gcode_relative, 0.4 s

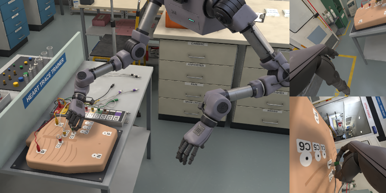R 643 -85 81, 67 17 -73, 10 94 32, 0, tips 12 35 108, 22 55 109, 5 45 63, -12 43 56, -28 40 52. L 329 383 141, 0 0 -100, -100 0 0, 96, tips 15 12 123, 26 -105 124, 5 -106 125, -16 -106 122, -40 -102 103. Base. Camera 1007 1070 1044, -46 -69 -56, -83 56 -1

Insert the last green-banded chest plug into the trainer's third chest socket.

T1 G91 G1 X-1.9 Y-4.9 Z-16.5 A2.7 B-0.1 C0.4 S0.0
T1 M100 (thumb) 1.1 8.1 -6.5
T1 M100 (index) -1.0 -6.8 -7.8
T1 M100 (ring) 0.0 0.0 -1.2
T1 M100 (little) 0.0 0.0 -1.3
